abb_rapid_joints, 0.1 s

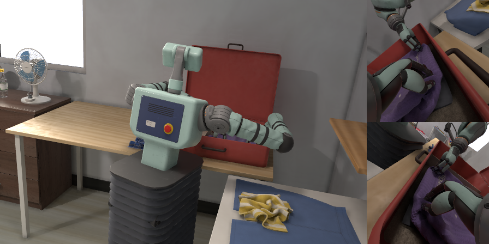R joints 45 68 -30 95 143 -107 -30, 444 -291 65, -17 -5 -98, -12 99 -3, 2, tips 13 36 102, 17 50 105, 4 51 105. L joints 96 31 -88 107 78 -49 59, 395 -115 64, -16 -5 -99, -44 90 3, 1, tips 16 -36 102, 23 -48 105, 4 -51 105. Torso joints 185. Base. Camera -1223 -791 748, 83 47 -31, 51 -86 8
T_ROB_R: MoveAbsJ [44.8,67.7,-30.2,95.2,143.3,-106.7,-29.8], vmax, fine, tool0;
T_ROB_R: g_MoveTo 2.3;
T_ROB_R: Set_thumb [13.0,35.7,101.9];
T_ROB_R: Set_index [16.5,49.8,104.6];
T_ROB_R: Set_middle [3.6,51.5,104.8];
T_ROB_L: MoveAbsJ [95.9,30.8,-87.8,107.3,78.3,-49.1,59.4], vmax, fine, tool0;
T_ROB_L: g_MoveTo 1.2;
T_ROB_L: Set_thumb [15.8,-35.7,102.2];
T_ROB_L: Set_index [22.6,-48.5,104.8];
T_ROB_L: Set_middle [4.0,-50.6,104.9];
Set_torso [184.9];
Set_base [0.0,0.0,0.0];

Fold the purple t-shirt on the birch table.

T_ROB_R: MoveAbsJ [47.1,67.8,-30.9,94.3,144.7,-107.8,-28.6], vmax, fine, tool0;
T_ROB_R: g_MoveTo 0.0;
T_ROB_R: Set_thumb [15.8,55.8,91.5];
T_ROB_R: Set_index [16.5,32.5,97.5];
T_ROB_R: Set_middle [3.9,43.1,101.4];
T_ROB_L: MoveAbsJ [97.4,31.7,-87.2,106.8,81.6,-49.1,57.4], vmax, fine, tool0;
T_ROB_L: g_MoveTo 0.0;
T_ROB_L: Set_thumb [16.6,-57.1,90.9];
T_ROB_L: Set_index [16.9,-32.3,97.5];
T_ROB_L: Set_middle [4.0,-41.3,100.8];
